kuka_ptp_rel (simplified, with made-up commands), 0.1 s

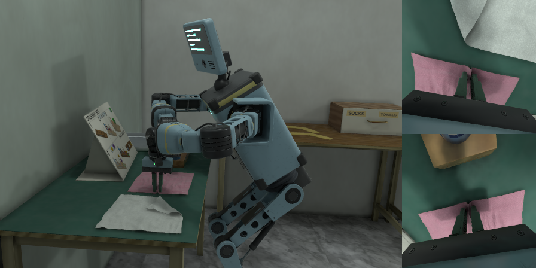R joints 123 -1 -99 100 89 -81 23, 381 83 793, 0 0 -100, -98 21 0, 11. L joints 121 65 -98 124 84 -83 -41, 426 293 794, 0 0 -100, 98 -18 0, 10. Torso joints 318. Base. Camera 430 1631 1316, -12 -97 -22, -99 12 3

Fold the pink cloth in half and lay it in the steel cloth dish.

R: PTP_REL {A1 0.01, A2 0.07, A3 -0.01, A4 0.09, A5 -0.08, A6 0.03, A7 -0.01}
R: GRIP(7.9)
L: GRIP(6.1)
